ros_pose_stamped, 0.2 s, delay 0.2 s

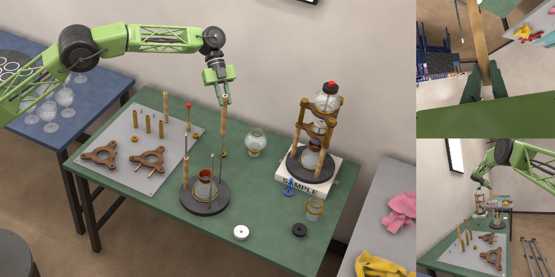R 999 -465 447, -20 -76 -61, 96 -27 1, 19. Base. Camera 195 -1518 1556, 41 59 -69, 84 -54 4
pose: {position: {x: 0.9991, y: -0.4650, z: 0.4473}, orientation: {x: 0.717, y: 0.542, z: -0.346, w: 0.270}}
gripper: {position: 0.0188}
base: {forward: 0.0000, left: 0.0000, turn_left: 0.000}

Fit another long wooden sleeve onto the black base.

pose: {position: {x: 1.0020, y: -0.4657, z: 0.3898}, orientation: {x: 0.715, y: 0.544, z: -0.349, w: 0.265}}
gripper: {position: 0.0109}
base: {forward: 0.0001, left: -0.0001, turn_left: 0.000}
